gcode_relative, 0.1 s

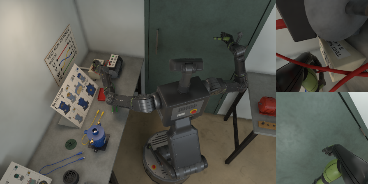R 379 -436 1263, 85 50 -17, 47 -86 -19, 96, tips 15 -12 123, 21 106 124, 4 106 125, -13 107 122, -28 104 102. L 709 508 914, 42 76 -50, -88 47 -2, 0, tips 15 -37 105, 18 -57 107, 7 -45 63, -10 -43 56, -22 -42 51. Base. Camera -637 445 2220, 59 -15 -80, -29 -96 -3

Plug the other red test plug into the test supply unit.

T2 G91 G1 X0.1 Y-0.1 Z-0.5
